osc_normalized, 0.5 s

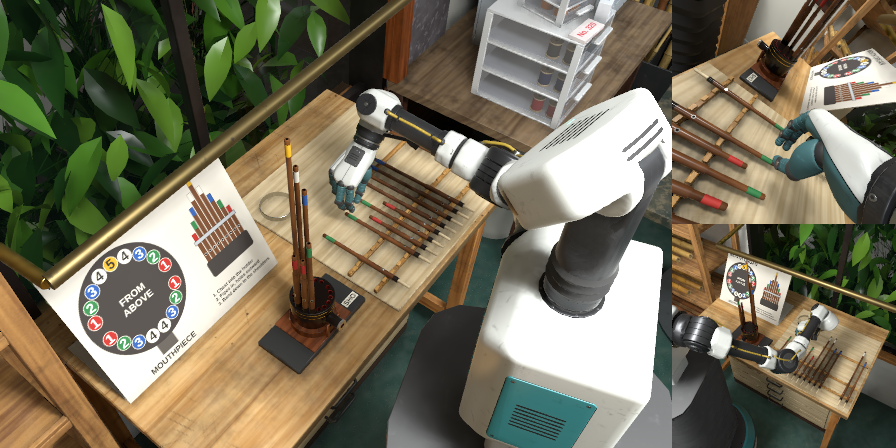R 417 -460 78, 2 5 -100, 28 96 5, 14, tips 15 32 124, 23 61 125, 7 61 126, -10 40 66, -22 39 59. Base. Camera 90 448 1136, 24 -60 -76, -93 -38 0

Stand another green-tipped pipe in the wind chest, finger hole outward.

[0.001, 0.008, -0.032, 0.008, -0.002, 0.002, 0.72, 0.000, 0.000, 0.000, 0.000, 0.000, 0.000, 0.000, 0.000, 0.000, 0.000, 0.000, 0.000, 0.000, 0.000, 0.000, 0.000, 0.000, 0.000]
